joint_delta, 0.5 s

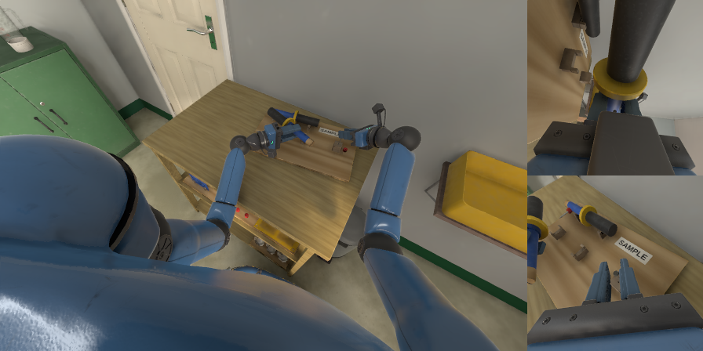R joints -4 35 85 38 -80 141, 722 -38 905, 50 64 -58, 77 -63 -4, 18. L joints 11 13 96 79 -60 21, 653 135 912, 68 -73 1, -1 0 100, 25. Torso joints 524. Base. Camera 96 28 1437, 51 22 -83, 40 -92 0

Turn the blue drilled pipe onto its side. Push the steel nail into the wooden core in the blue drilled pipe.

R500502502500498502482 L500500500500500499487 B500500500
